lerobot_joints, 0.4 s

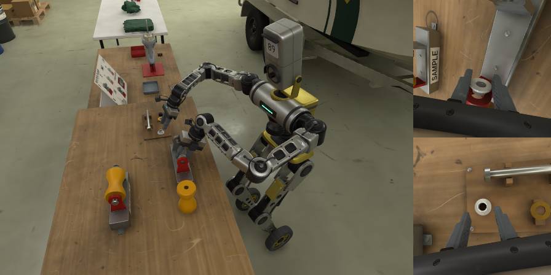R joints 75 72 -75 109 -113 72 45, 498 -358 63, 47 -5 -88, -11 -99 0, 40. L joints 78 8 -68 88 -128 93 -36, 533 -37 118, 48 -13 -87, -84 23 -50, 34. Torso joints 354. Base. Camera 844 754 961, -36 -66 -65, -88 48 1
{"right_j1.pos": 75.4, "right_j2.pos": 72.3, "right_j3.pos": -74.8, "right_j4.pos": 108.9, "right_j5.pos": -113.1, "right_j6.pos": 72.0, "right_j7.pos": 44.8, "right_grip.pos": 37, "left_j1.pos": 78.4, "left_j2.pos": 8.5, "left_j3.pos": -67.6, "left_j4.pos": 87.6, "left_j5.pos": -128.4, "left_j6.pos": 93.1, "left_j7.pos": -36.0, "left_grip.pos": 31, "t1.pos": 354.0, "forward.pos": 0.0, "left.pos": 0.0, "turn_left.pos": 0.0}

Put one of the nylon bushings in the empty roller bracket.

{"right_j1.pos": 75.4, "right_j2.pos": 72.3, "right_j3.pos": -74.8, "right_j4.pos": 109.0, "right_j5.pos": -113.1, "right_j6.pos": 72.1, "right_j7.pos": 44.9, "right_grip.pos": 37, "left_j1.pos": 78.3, "left_j2.pos": 9.9, "left_j3.pos": -67.2, "left_j4.pos": 88.3, "left_j5.pos": -128.0, "left_j6.pos": 92.9, "left_j7.pos": -36.7, "left_grip.pos": 1, "t1.pos": 354.0, "forward.pos": 0.0, "left.pos": 0.0, "turn_left.pos": 0.0}
